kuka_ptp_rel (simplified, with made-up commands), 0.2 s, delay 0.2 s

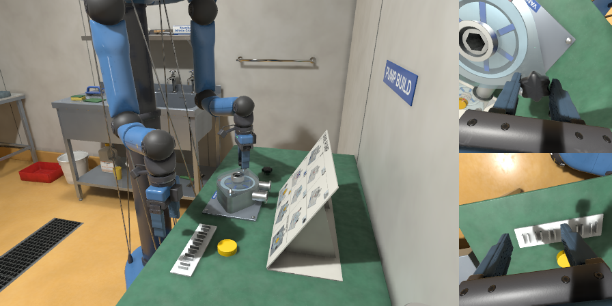R joints 21 4 99 0 -103 -43, 436 -350 115, 0 0 -100, -38 92 0, 75. L joints -22 -8 110 0 -103 72, 363 102 109, 0 0 -100, -77 64 1, 45. Torso joints 819. Base. Camera 995 -783 596, -57 72 -38, 79 62 -2

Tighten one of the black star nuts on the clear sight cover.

R: PTP_REL {A1 -0.02, A2 -0.06, A3 0.11, A4 -0.01, A5 -0.03, A6 0.02}
L: PTP_REL {A1 0.42, A2 0.11, A3 -0.09, A4 0.52, A5 -0.26, A6 -2.23}
L: GRIP(33.8)
